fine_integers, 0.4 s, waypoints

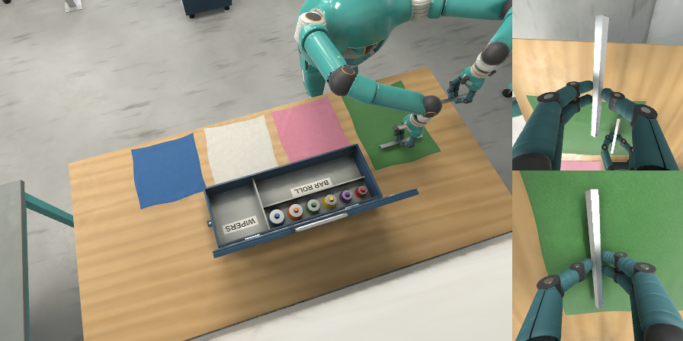R 564 7 26, 0 -1 -100, -100 0 0, 10, tips 0 -15 145, 12 12 146, -12 12 146. L 492 234 119, 1 1 -100, 100 -1 1, 10, tips 0 13 145, 12 -14 146, -12 -14 146. Base. Camera 992 -702 1180, -38 10 -92, 29 96 -2
56369,707,2628,22126,-22218,62,1014,0,-1497,14538,1152,1229,14621,-1152,1225,14591,49191,23381,11946,-22308,-22108,-172,1010,0,1334,14503,1151,-1378,14575,-1152,-1393,14582,0,0,0

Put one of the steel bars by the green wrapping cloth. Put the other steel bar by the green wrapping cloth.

56341,649,1958,22125,-22215,70,0,0,260,13779,1151,-186,14038,-1151,-203,13995,49167,23374,12042,-22311,-22109,-177,0,0,-434,13668,1152,93,13905,-1152,-10,13994,8,-10,0
